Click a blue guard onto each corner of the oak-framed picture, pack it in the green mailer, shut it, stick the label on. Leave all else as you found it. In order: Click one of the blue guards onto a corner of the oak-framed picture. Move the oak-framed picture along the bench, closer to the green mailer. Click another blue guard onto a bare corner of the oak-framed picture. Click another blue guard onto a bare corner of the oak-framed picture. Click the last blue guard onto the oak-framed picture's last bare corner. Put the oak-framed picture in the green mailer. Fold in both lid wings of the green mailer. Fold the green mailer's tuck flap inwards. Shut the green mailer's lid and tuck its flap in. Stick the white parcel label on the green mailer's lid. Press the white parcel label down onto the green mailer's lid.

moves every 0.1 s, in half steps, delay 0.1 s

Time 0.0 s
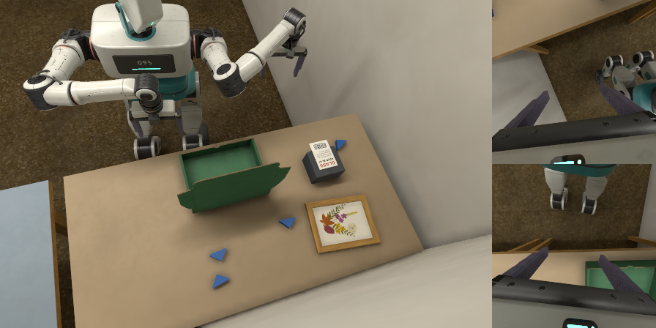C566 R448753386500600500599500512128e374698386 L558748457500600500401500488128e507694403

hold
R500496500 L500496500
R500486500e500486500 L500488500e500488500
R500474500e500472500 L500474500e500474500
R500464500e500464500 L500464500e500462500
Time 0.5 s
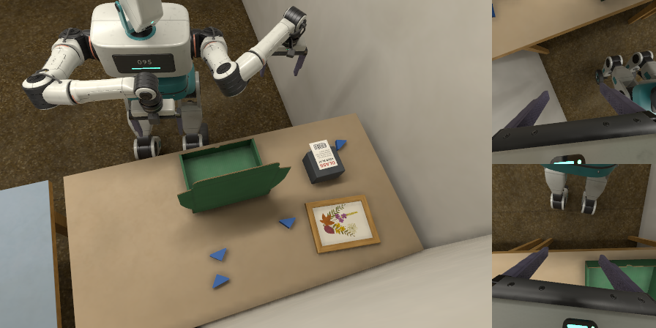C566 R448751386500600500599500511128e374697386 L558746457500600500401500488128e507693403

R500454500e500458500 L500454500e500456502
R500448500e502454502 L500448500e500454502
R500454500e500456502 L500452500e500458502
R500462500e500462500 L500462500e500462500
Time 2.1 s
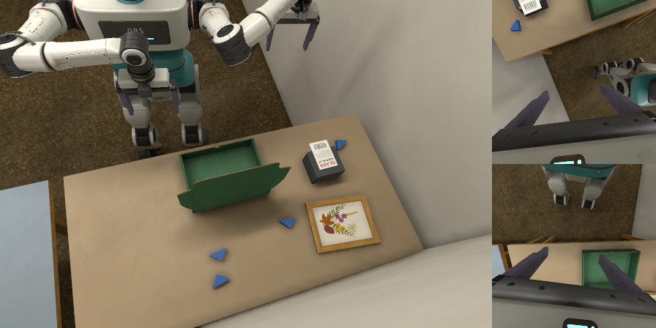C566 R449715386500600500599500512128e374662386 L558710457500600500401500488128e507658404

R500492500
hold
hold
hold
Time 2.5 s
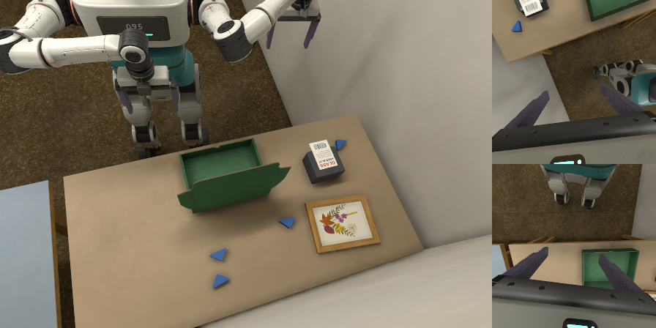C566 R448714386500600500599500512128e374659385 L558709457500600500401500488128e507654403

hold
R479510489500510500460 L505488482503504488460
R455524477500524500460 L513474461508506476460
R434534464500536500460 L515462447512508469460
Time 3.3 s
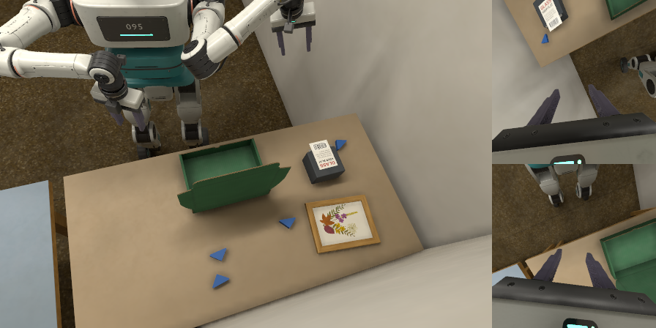C566 R428724375500600500596500471054e356664385 L563697441535593510406535502063e486666397

R415546452500560500500 L523450427521520459500e481616487
R415546452500562502500e461512512 L521450427523522461500e500616494
R415546454500564502500e438518522 L521450427527524462500e504600502
R413544454500564498500 L519448427528524464500e510590507
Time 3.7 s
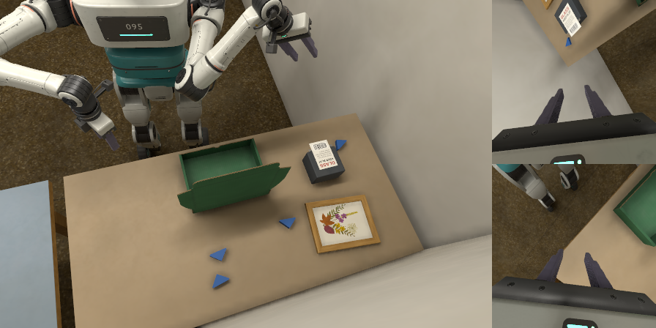C566 R409735364499600500572501431054e340669388 L568686425563576517423559524054e480689394

R413546454500562500500 L517448425530526464500e517582511
R415544452500562502500 L517448425536526464500e519572513
R417544453498560500500 L517450425540524467500e509558515
R413546454498558500500 L513450425544524467500e503546514
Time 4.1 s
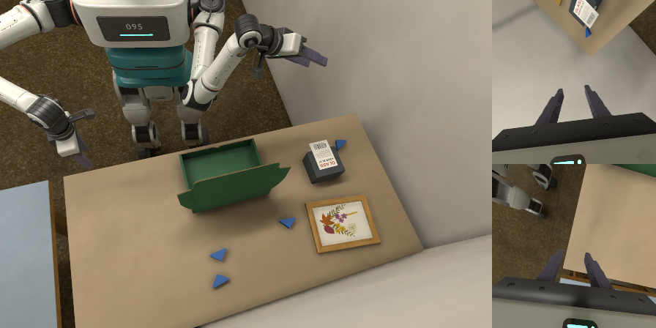C566 R388746353500600500526500403054e325676395 L572673406586547520451566558054e483710397

R415544454500556500500 L511450425546524469500e519544513
R417544455500550502500 L511452423552520469500e537544514
R425540457500544502500 L511454423556518472500e535536514
R436534466498536502500 L507456424560516474500
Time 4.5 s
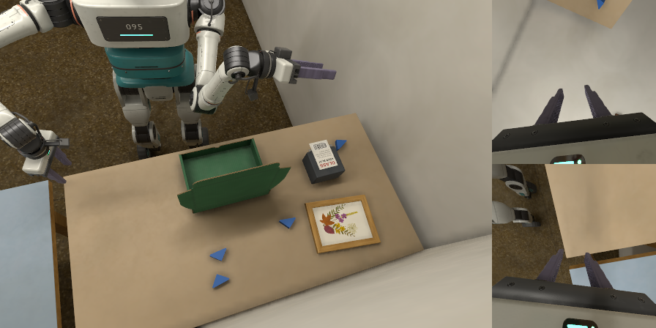C566 R372755344500600501491501400054e321679398 L574663391596521519473549583054e487717400

R452526475498524500500 L505456426564514474500
R475512486500512500500 L505460426568512474500
L503464426570508476500e510512507
L501468426574502479500
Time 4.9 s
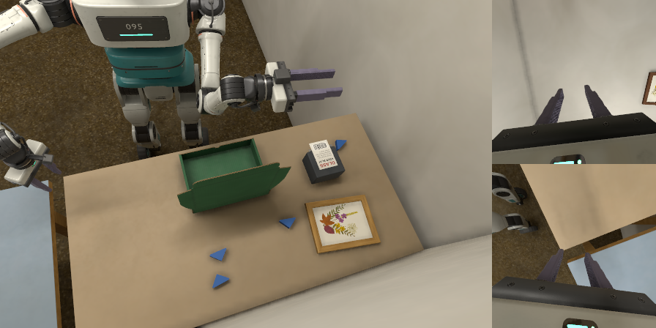C566 R363759340500600501475501403054e319682399 L575654374599494513487505599054e492722402

L497470428578500479500
L496474430580496479500
L494480431581492481500
L492484433583488481500
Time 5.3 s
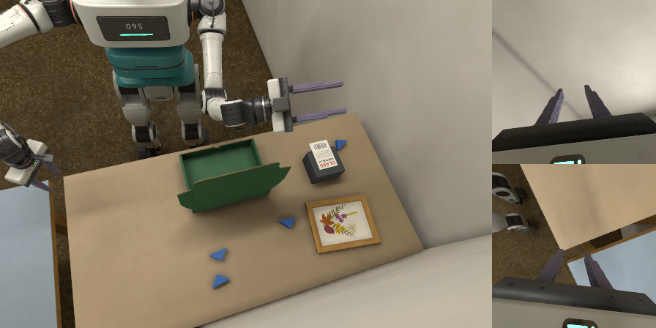C566 R363759340500600500476500403054e319682399 L574648356596471505479444580054e496722403

L490488435585486481500
L490494439585482483500e514502503
L489500445579482485500
L491504457563486488500
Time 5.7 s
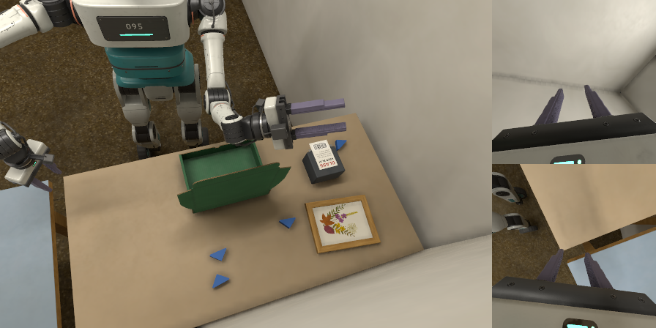C566 R363759340500600500476500403054e319682399 L572646344592460496464414536054e498722403

L492506471547490491500
L495502486524494496500
L498500496
hold
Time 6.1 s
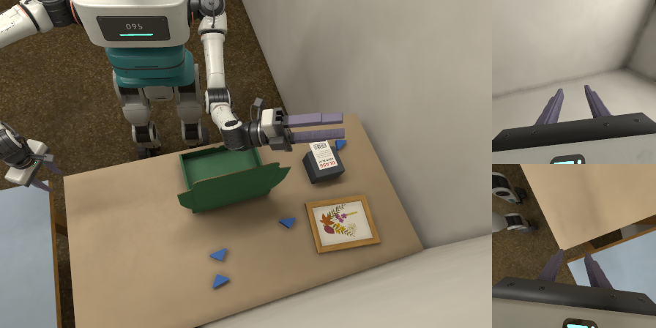C566 R363759340500600500476500403054e319682399 L571647339590457490458410507054e498723403

hold
B501500503
B505500511
B511500522
B516500534
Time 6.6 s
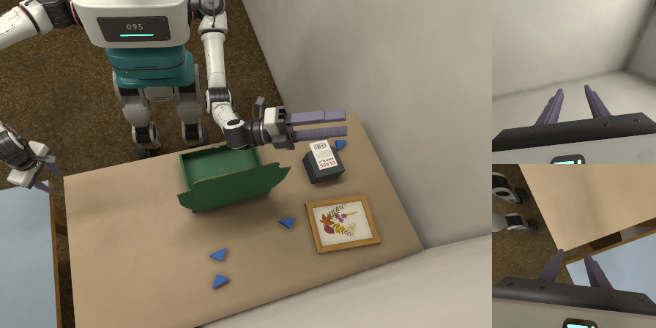C566 R366759337500600500478500402054e320682397 L574647341590457492458410507054e499723403

R504502498 L504504498 B521501545
L504502502 B525502554
R502500498 B529502561
R502500498 B532502568
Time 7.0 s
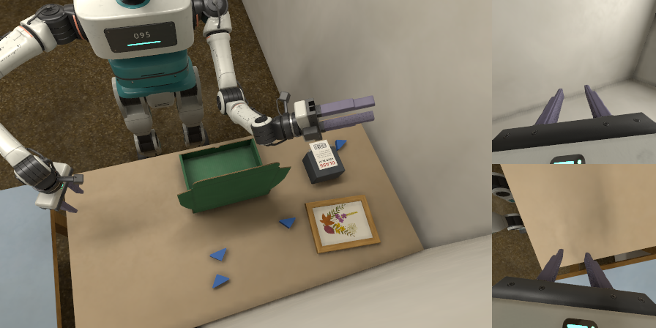C566 R390759320500600500492500400054e333682375 L594647354590457506457410501054e510723405

L500500500 B534502573
L502500502 B535502576
B535502576
B535503575
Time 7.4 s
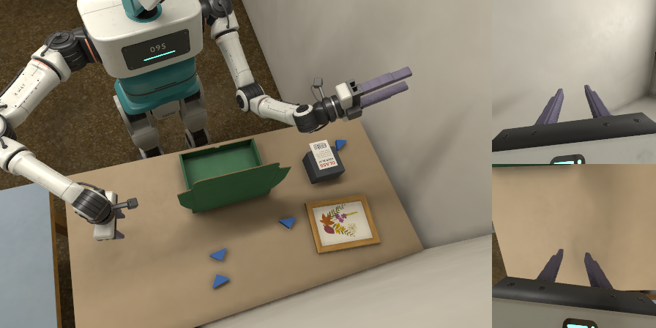C566 R430759300500600501515501401054e361682342 L621647380587457526458410491054e527723410

B534503573
B532502569
B528501562
B525501554
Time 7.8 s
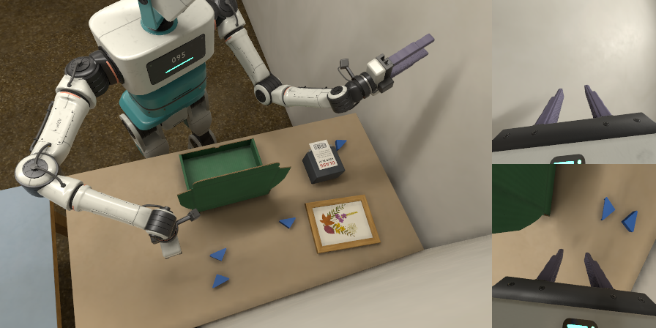C566 R472759290499600501536501407054e397682316 L641647410579457544461410482054e543723419

L496498500 B521501545
L498500498 B516501534
R498500500 B511501523
R496498500 L496498500500500500500 B505500512
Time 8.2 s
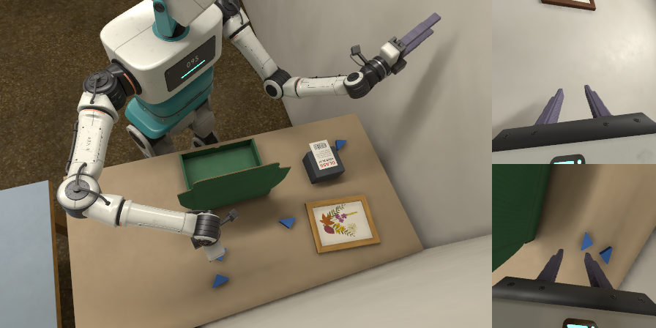C566 R497760289499600500548501412054e422682303 L649647429573457554464410477054e552723426

R496498500 L498498498
hold
hold
hold
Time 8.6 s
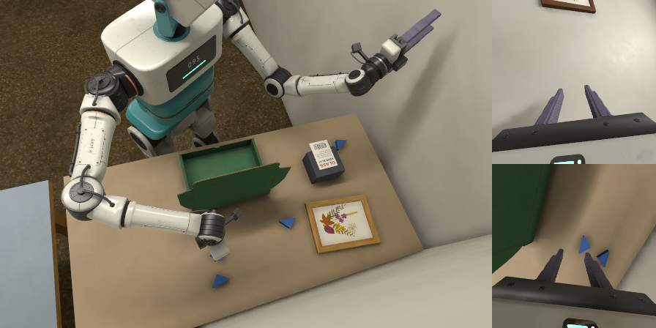C566 R498759289500600500549500413054e425682302 L649647431572457554464410477054e553723427

hold
hold
R500500496 L500500498502500502500
R505498478 L505506488517496511500
R513496457 L510512475535492522500
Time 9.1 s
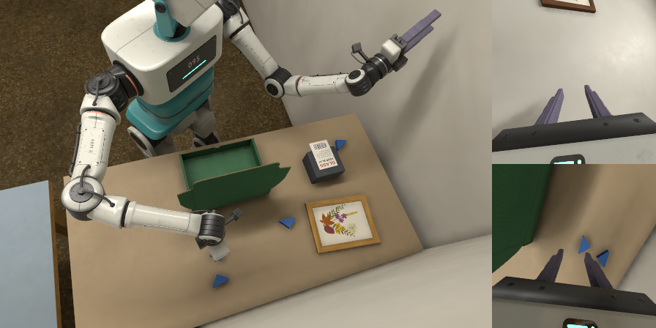C566 R498759289500600500549500413054e425682302 L650647431572457554465410476054e553723427

R520496433500502500500 L513524459552490531500
R523496417 L511538447562494538500
R524504411498504500500 L504558438552510531500
R521516419 L494574437537528524500e445564509
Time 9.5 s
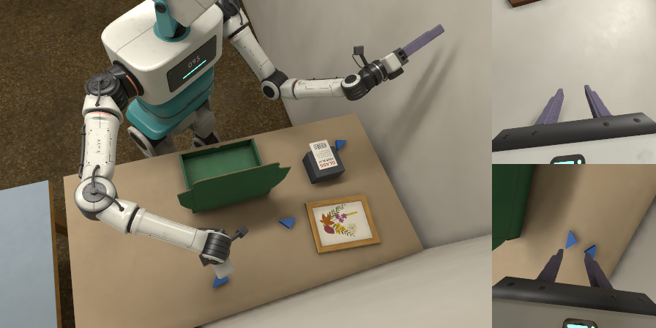C566 R502758275500600501548501412054e433683303 L652652422579457543486419443054e549727426

R515528449 L484584443527536518500
R507536480 L475584450525538514500
R500526494 L471584456526538508500
L465580460524540502500e465570582
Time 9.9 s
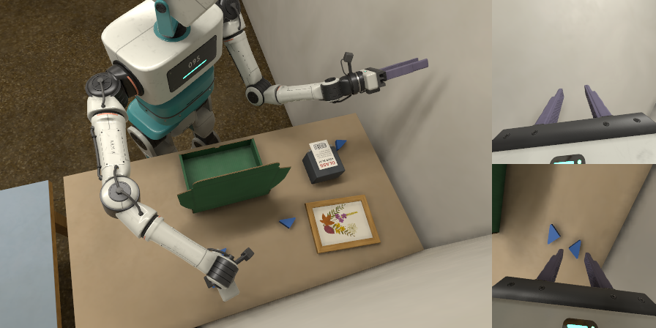C566 R505764264500600501547501412054e443687305 L649670409592463511482432429054e535742430

L462582464524540498500e481566613
L458582461524540494500
L457580459523540489500
R500500500 L457576457523540485500
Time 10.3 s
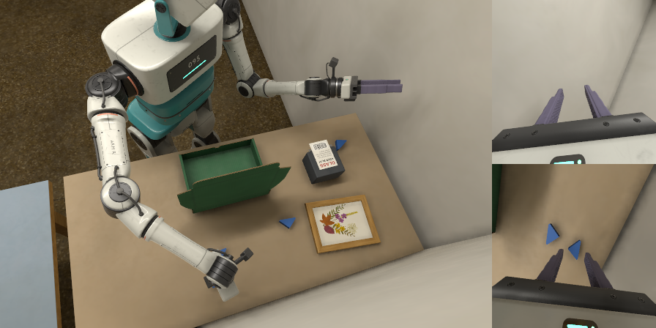C566 R505765264500600500547500412054e443687305 L640688401590463477459447426054e529756452

L461572453523540483500
L467568450525540484500
L473560446529538486500
L480552443531536488500
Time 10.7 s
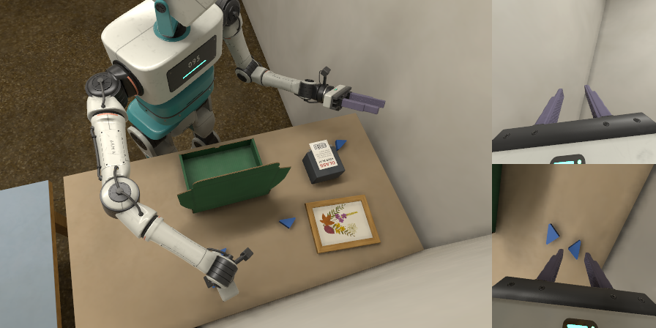C566 R505765264500600500547500412054e443687305 L631704391573460445432466435054e529759473

L485542445533536492500
L491534449534534494500
L497530456536532496500
L501528460538532498500
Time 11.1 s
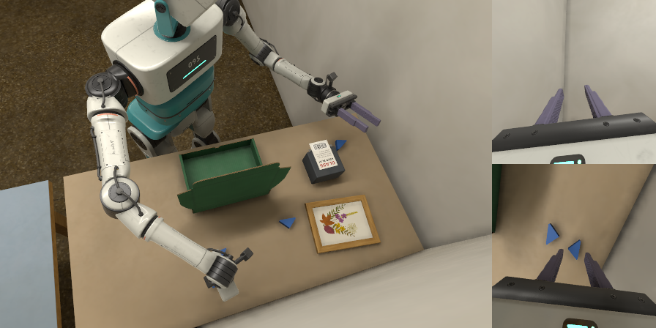C566 R505765264500600500547500412054e443687305 L628714379552472419415485450054e544748488

L504526468540532499500
L506526476540530497500
L505526484542528497500
L503528488542528497500
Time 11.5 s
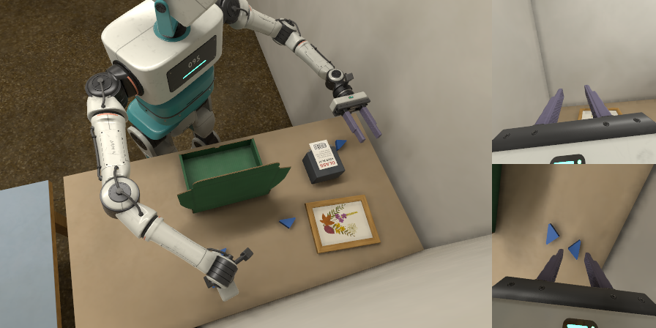C566 R505765264500600500547500412054e443687305 L628720371531497405405499469054e563726496

L502530496542526497500
L500534500542526495500
L502534504543526493500
L499536508545526493500
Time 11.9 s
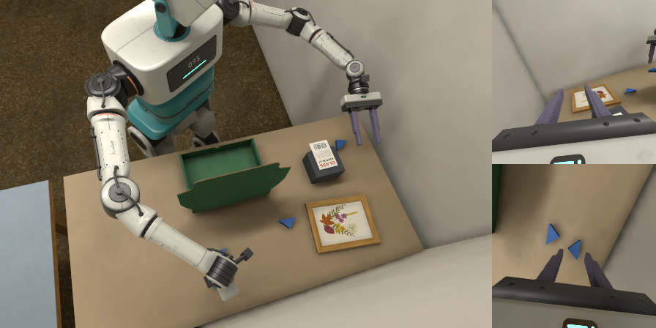C566 R505765264500600500547500412054e443687305 L629726370512527404401509490054e571711491

L497540514545526491500
L497542518543526489500
L497544522543526489500
L498544528545526489500
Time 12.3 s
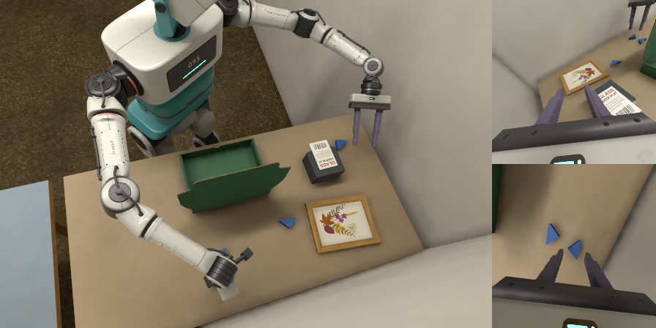C566 R505765264500600500547500412054e443687305 L629735373497556417402515514054e576703479

L498546532545524487500
L496548534545524485500e503462446
L496550538543524485500
L497548540543524485500
